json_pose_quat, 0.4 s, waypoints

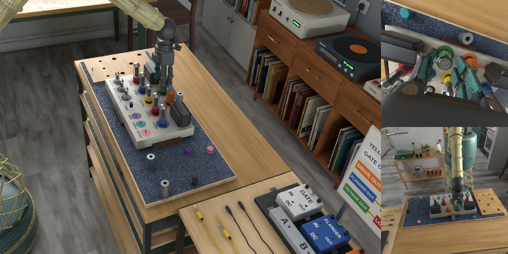R 749 -570 140, 1 0 -100, -38 -93 0, 47. Base. Camera -237 -1509 1096, 59 46 -67, 67 -74 8
{"arm": {"position": [0.749, -0.570, 0.140], "rotation": [0.001, -0.981, 0.193, -0.005], "gripper": 0.047}, "base": [0.000, 0.000, 0.000]}

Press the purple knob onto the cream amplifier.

{"arm": {"position": [0.757, -0.565, 0.209], "rotation": [-0.001, -0.981, 0.193, -0.002]}}
